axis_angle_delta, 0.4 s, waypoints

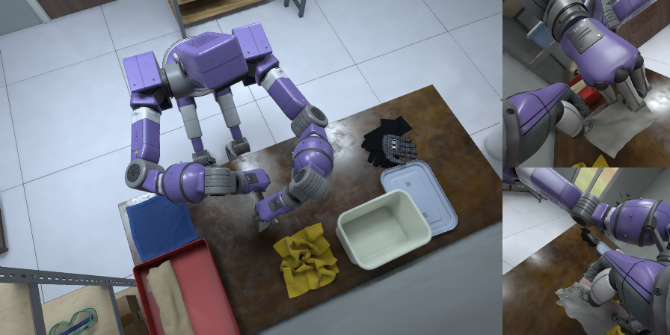R 527 42 203, 5 3 -100, -6 100 2, 2, tips 16 40 123, 23 58 124, 6 57 124, -10 43 56. L 621 48 202, 5 -3 -100, -5 100 -3, 0, tips 15 -42 122, 23 -57 125, 6 -57 124, -10 -43 55. Base. Camera 817 -68 1200, -33 11 -94, 33 95 0

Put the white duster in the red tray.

right position: 0.0 0.0 0.0; gripper: 0.0; thumb: 0.0 0.8 -0.3; index: -0.1 -0.4 -0.2; middle: 0.0 -0.3 -0.1; ring: 0.0 0.0 0.0
left position: 0.0 0.0 0.0; gripper: 0.0; thumb: 0.1 -0.8 -0.3; index: 0.0 0.5 -0.2; middle: 0.0 0.5 -0.2; ring: 0.0 0.1 0.0
base: 0.8 -1.8 0.0
